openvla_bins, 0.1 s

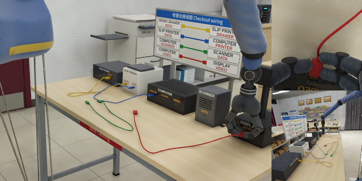R 424 181 1390, -3 94 35, -76 -25 60, 12, tips 0 -20 159, 15 13 160, -15 16 161. Base. Camera 1426, 4 -95 -31

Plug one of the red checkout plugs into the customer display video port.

129 127 129 128 128 128 0 128 128 128 128 128 128 128 128 128 128 128 128
